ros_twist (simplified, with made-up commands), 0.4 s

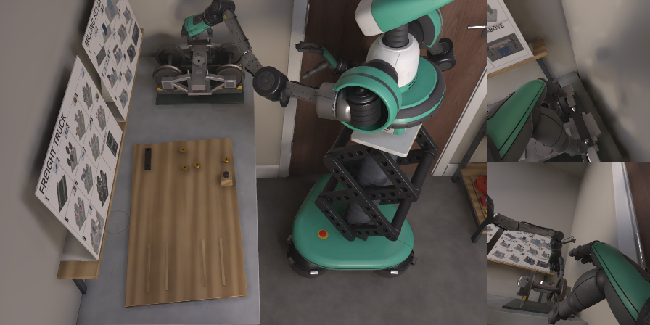R 363 -98 90, 70 69 -15, 29 -9 95, 96, tips 15 -12 123, 21 106 124, 4 106 125, -13 107 122, -28 104 102. L 739 38 169, 20 -31 -93, -86 -51 -1, 61, tips 15 4 124, 15 -100 125, 6 -44 74, -10 -40 66, -21 -39 60. Base. Camera -150 1215 1299, 31 -52 -79, -87 -50 -1

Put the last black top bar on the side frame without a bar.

right_twist: {linear: {x: 0.000, y: 0.000, z: 0.000}, angular: {x: 0.00, y: 0.00, z: 0.00}}
right_gripper: {position: 0.096}
right_thumb: {thumb_x: 0.000, thumb_y: 0.000, thumb_z: 0.000}
right_index: {index_x: 0.000, index_y: 0.000, index_z: 0.000}
right_middle: {middle_x: 0.000, middle_y: 0.000, middle_z: 0.000}
right_ring: {ring_x: 0.000, ring_y: 0.000, ring_z: 0.000}
right_little: {little_x: 0.000, little_y: 0.000, little_z: 0.000}
left_twist: {linear: {x: -0.056, y: 0.190, z: 0.000}, angular: {x: 0.11, y: 0.24, z: -0.14}}
left_gripper: {position: 0.032}
left_thumb: {thumb_x: 0.002, thumb_y: -0.040, thumb_z: 0.001}
left_index: {index_x: 0.000, index_y: 0.039, index_z: 0.001}
left_middle: {middle_x: 0.000, middle_y: 0.000, middle_z: 0.000}
left_ring: {ring_x: 0.000, ring_y: 0.000, ring_z: 0.000}
left_little: {little_x: 0.000, little_y: 0.000, little_z: 0.000}
cmd_vel: {linear: {x: 0.000, y: 0.000}, angular: {z: 0.000}}
